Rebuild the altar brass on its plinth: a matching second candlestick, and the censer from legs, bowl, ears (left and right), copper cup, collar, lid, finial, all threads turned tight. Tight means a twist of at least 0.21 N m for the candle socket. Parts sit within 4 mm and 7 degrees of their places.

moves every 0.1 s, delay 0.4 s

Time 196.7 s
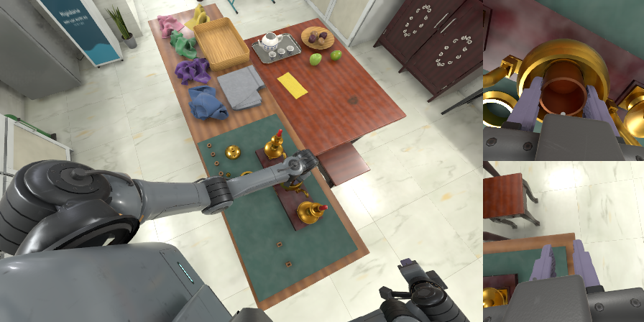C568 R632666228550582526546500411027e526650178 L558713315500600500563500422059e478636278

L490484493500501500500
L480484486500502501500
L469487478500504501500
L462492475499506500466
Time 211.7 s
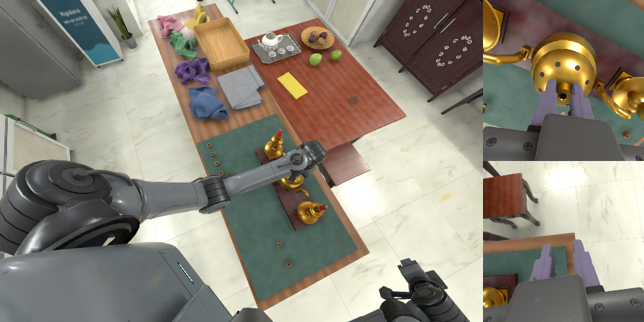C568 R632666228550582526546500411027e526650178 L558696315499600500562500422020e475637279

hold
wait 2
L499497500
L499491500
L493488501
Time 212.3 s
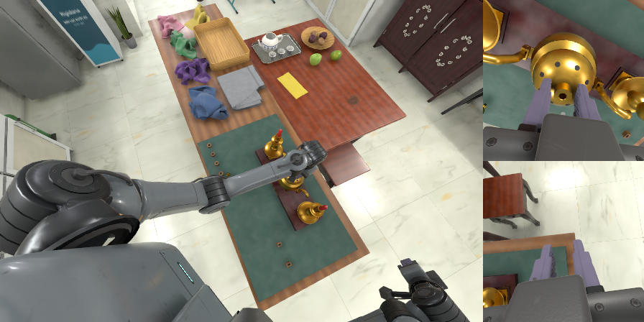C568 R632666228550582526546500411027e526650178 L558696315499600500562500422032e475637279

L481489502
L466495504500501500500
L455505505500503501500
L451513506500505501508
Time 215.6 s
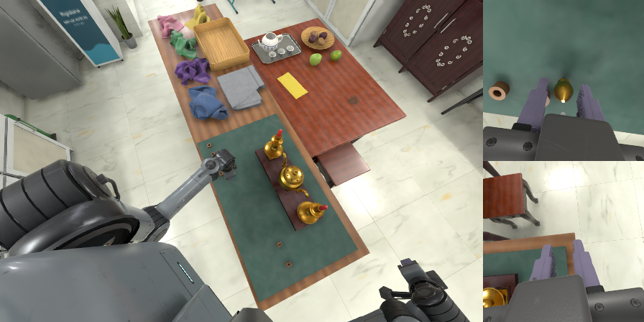C568 R632666228551582526546500411027e526650178 L481733324500600500540500408040e427650257

hold
hold
hold
L501494499
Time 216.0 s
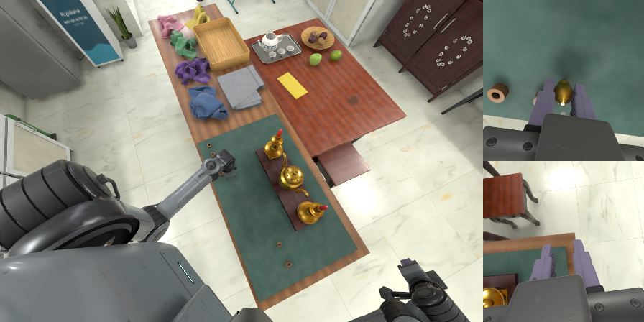C568 R632666228550582526546500411027e526650178 L481734324500600500540500408024e427650258

L503486499
L514478498500498500500
L528472497500497500500
L540470496500494500500
L545470495500491500500
L546470495500490500500
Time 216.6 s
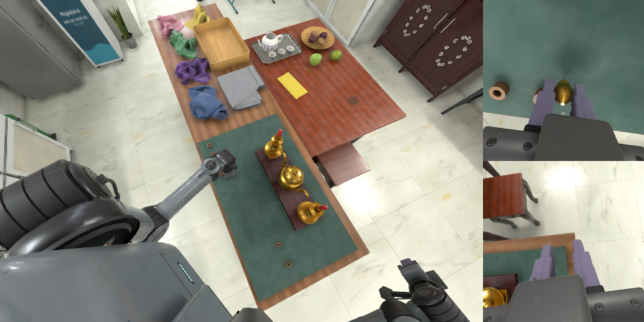C568 R632666228550582526546500411027e526650178 L481731324500600501540500408024e426650257

L547471495500490500500
L547471495500490500500
L546471494499489500500
L546471494499489500500
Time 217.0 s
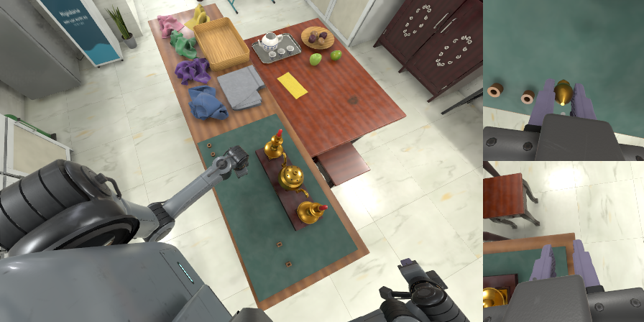C568 R632666228551582526546500411027e526650178 L497719322500600501548501412024e432650260

L547471494500490500500
L547471495500490500500
L546471495500490500500
L546471494500490500500
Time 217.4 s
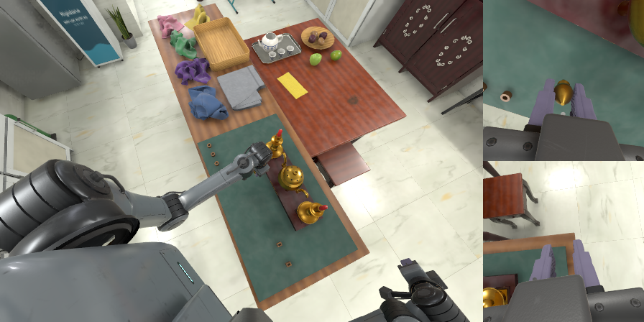C568 R632666228551582526546500411027e526650178 L517706320499600500562501421024e443649269

L544473494500491500500
L539478495500493499500
L531484496500496499500
L519493498
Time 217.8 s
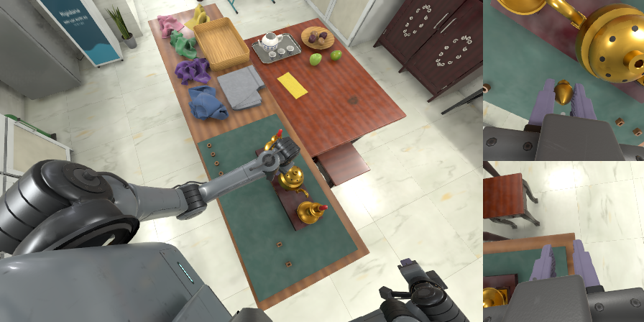C568 R632666228551582526546500411027e526650178 L538693317499600500573501432024e458645276

L509500499
hold
hold
L500500500
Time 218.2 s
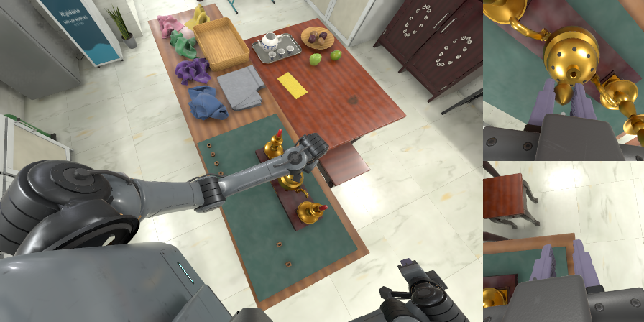C568 R632666228551582526546500411027e526650178 L555683315499600500580501441024e473638280

hold
hold
L501505500
L501509501
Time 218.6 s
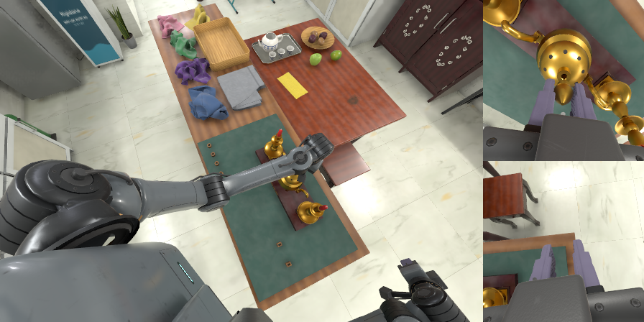C568 R632666228550582526546500411027e526650178 L558683315500600500580500441024e475637280

L500509501
L500507500
hold
L500501500
hold
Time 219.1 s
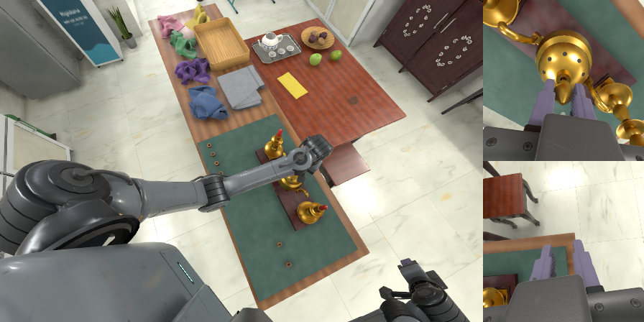C568 R632666228550582526546500411027e526650178 L558686315500600500580501440024e475637280

hold
L500502500
L500504500
L500504500
L500504500500500501511
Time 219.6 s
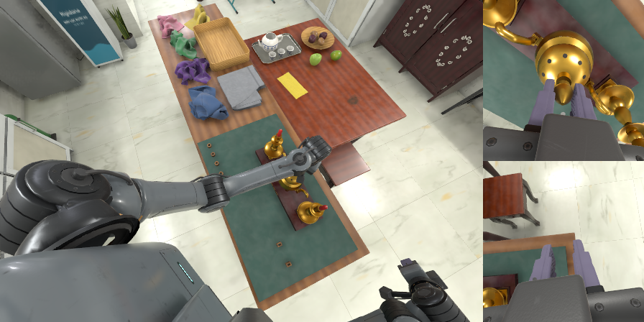C568 R632666228550582526546500411027e526650178 L558687315500600500580500440024e475637279

hold
hold
hold
hold
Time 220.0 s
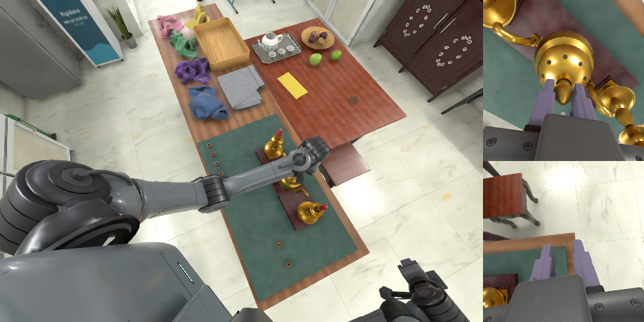C568 R632666228550582526546500411027e526650178 L558689315499600500580501441024e475637279

hold
L497498495500500500535
L493494489
L487489483501500499500
L482484479503500498500
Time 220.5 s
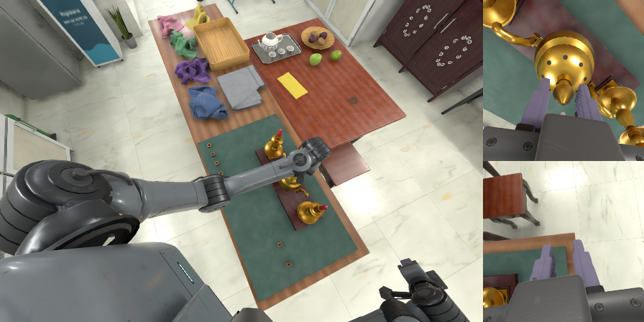C568 R632666228550582526546500411027e526650178 L558689315499600500580501440035e476637279

L479479476506500496500
L478474475508500494500
L477472474509500493500
L478472475509500493500
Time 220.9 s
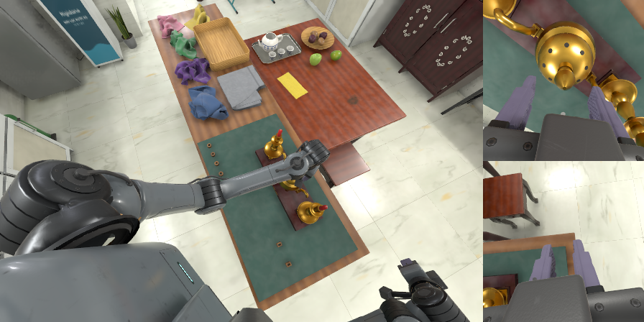C568 R632666228550582526546500411027e526650178 L555686311500600501580501441070e471639278

L482477480508500495500
L486483485505500497500e485497521
L492489490503500498500e492497514
L495493495
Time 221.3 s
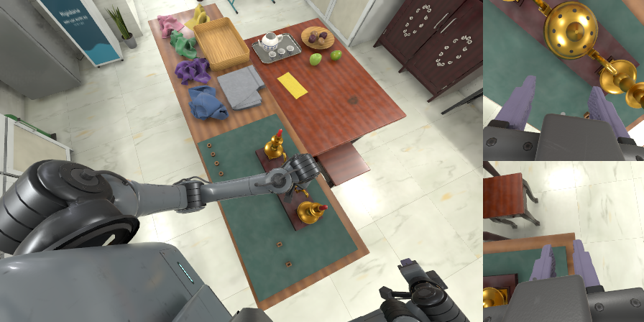C568 R632666228550582526546500411027e526650178 L545676300508599513580501441070e455645280

L498497498
hold
L500500500
hold
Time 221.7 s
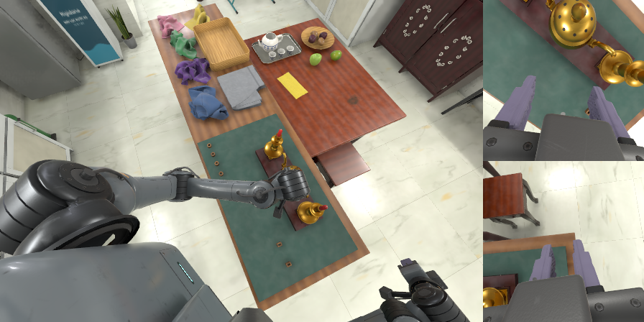C568 R632666228550582526546500411027e526650178 L539667292514597522581501441070e447644288

hold
hold
hold
hold
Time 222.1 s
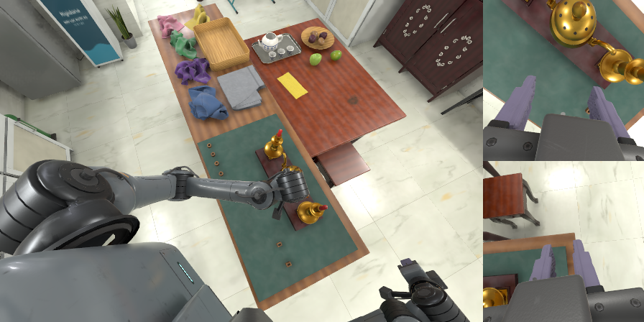C568 R632666228550582526546500411027e526650178 L538667292514597522580501441070e446644289

hold
hold
hold
hold
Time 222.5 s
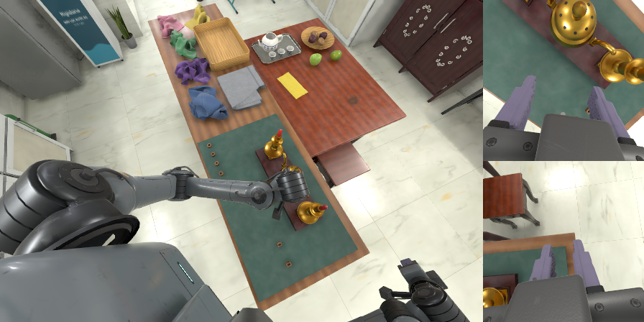C568 R632666228550582526546500411027e526650178 L538667292514597522580501441070e446644289

hold
hold
hold
hold
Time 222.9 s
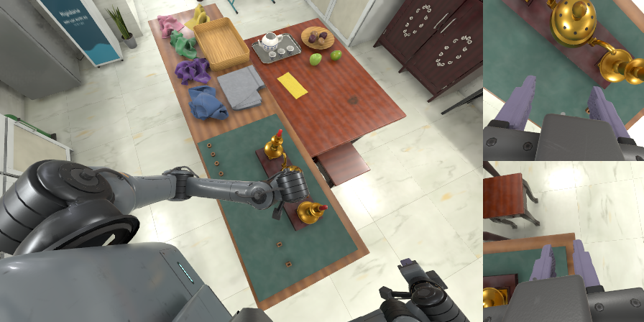C568 R632666228550582526546500411027e526650178 L538667292514597522580501441070e446644289

done
